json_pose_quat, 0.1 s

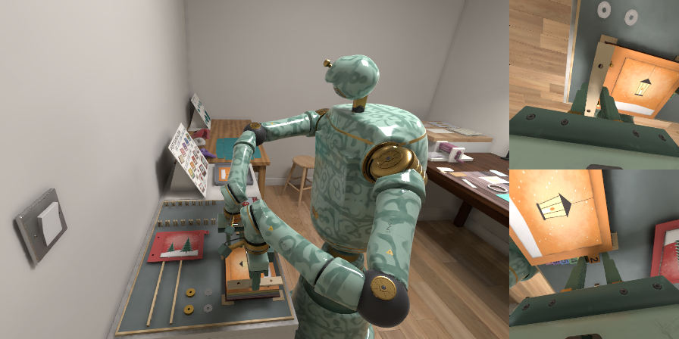R 454 65 850, -3 -5 -100, 100 0 -3, 30. L 411 262 890, -2 1 -100, 1 -100 -1, 23. Base. Camera 504 763 1462, -13 -90 -42, -99 13 5
{"right": {"position": [0.454, 0.065, 0.850], "rotation": [0.004, 0.708, 0.706, -0.028], "gripper": 0.030}, "left": {"position": [0.411, 0.262, 0.890], "rotation": [0.003, -1.000, -0.005, 0.008], "gripper": 0.023}, "base": [0.000, 0.000, 0.000]}

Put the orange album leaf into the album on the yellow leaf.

{"right": {"position": [0.455, 0.064, 0.869], "rotation": [0.006, 0.717, 0.696, -0.027]}, "left": {"position": [0.413, 0.246, 0.882], "rotation": [0.000, -1.000, -0.004, 0.008], "gripper": 0.000}}
